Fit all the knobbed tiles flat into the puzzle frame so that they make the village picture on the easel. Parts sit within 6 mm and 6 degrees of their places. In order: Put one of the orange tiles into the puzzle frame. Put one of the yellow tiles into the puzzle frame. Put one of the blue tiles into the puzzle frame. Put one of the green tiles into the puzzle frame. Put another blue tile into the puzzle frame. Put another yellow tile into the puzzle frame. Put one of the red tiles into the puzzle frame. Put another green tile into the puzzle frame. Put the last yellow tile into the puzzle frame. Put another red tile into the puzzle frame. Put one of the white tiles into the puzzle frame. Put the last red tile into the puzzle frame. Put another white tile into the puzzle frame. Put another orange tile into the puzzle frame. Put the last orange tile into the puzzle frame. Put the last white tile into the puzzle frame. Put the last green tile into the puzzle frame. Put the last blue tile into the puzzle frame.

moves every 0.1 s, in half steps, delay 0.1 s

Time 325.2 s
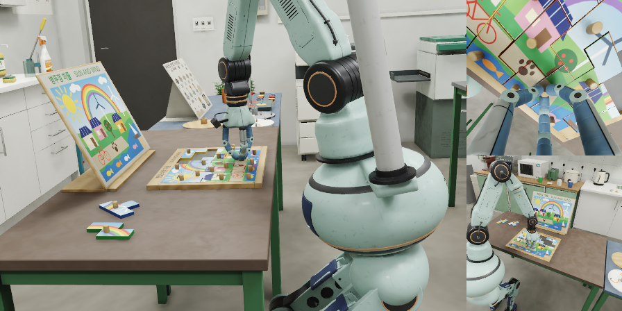C515 R503594600502600501473500596007t500490647i510506646m489506647e523455563

Rt500503499i496498498m504497498
Rt500499500i501500500m499500500
Rt500497500i503501500m497501500
Rt500495500i504502500m496502500
Rt500492499i507504500m494503499
Rt500494500i504503501m496502500
hold
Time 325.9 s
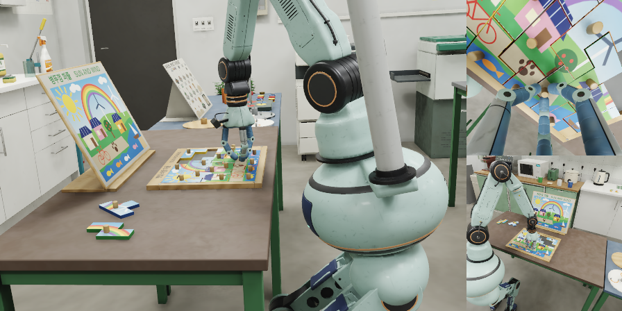C515 R503594600502600501473500596017t500484647i515508646m485508647e523455563

R500498500
R500486500
R500474497500502500500
R496470492
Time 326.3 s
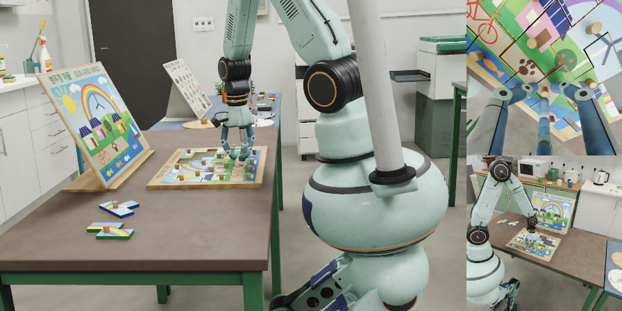C515 R503593600502600501473500596023t500480647i517510647m483510647e524454562

R490472483500504500500
R473482458500508500500
R457494429500512500500
R445500408500514500500
